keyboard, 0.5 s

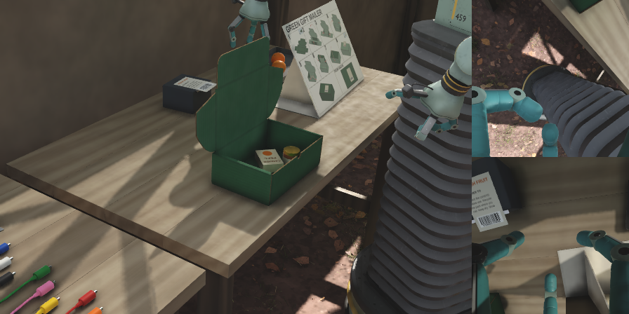R 61 574 1803, -17 98 6, 93 14 33, 76, tips 0 -46 146, 40 23 147, -39 23 146. L 446 587 1234, -24 91 33, -54 -41 73, 84, tips 0 112 126, 16 -9 108, -16 -10 108. Base. Camera 1539, 2 48 88, 100 -5 0

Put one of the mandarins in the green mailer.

R> d17 f22 w111 e10
